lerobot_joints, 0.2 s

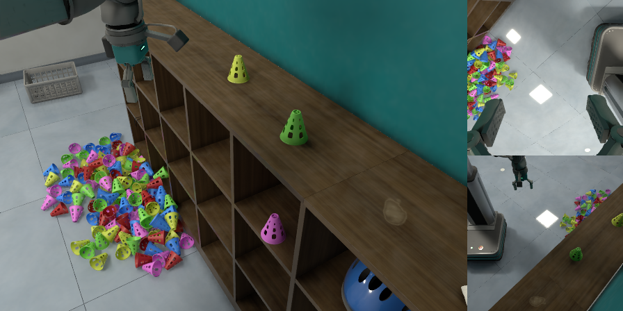R joints -66 99 99 -2 -87 62, 339 624 554, 5 3 -100, 7 -100 -3, 70. Torso joints 909. Camera 672 55 899, -21 76 -62, 97 26 -1
{"j1.pos": -65.7, "j2.pos": 99.1, "j3.pos": 99.1, "j4.pos": -1.7, "j5.pos": -87.2, "j6.pos": 61.6, "grip.pos": 100, "t1.pos": 909.1}

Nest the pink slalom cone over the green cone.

{"j1.pos": -64.6, "j2.pos": 102.1, "j3.pos": 102.1, "j4.pos": -3.9, "j5.pos": -82.6, "j6.pos": 54.7, "grip.pos": 100, "t1.pos": 909.1}
